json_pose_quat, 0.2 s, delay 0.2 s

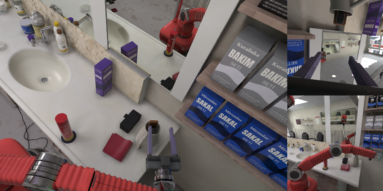R 593 -469 1179, 76 64 5, -65 76 1, 84. Camera 203 -542 1853, 56 28 -78, 62 -77 17
{"arm": {"position": [0.593, -0.469, 1.179], "rotation": [0.680, -0.234, 0.648, 0.252], "gripper": 0.084}}

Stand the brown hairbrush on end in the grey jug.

{"done": true}
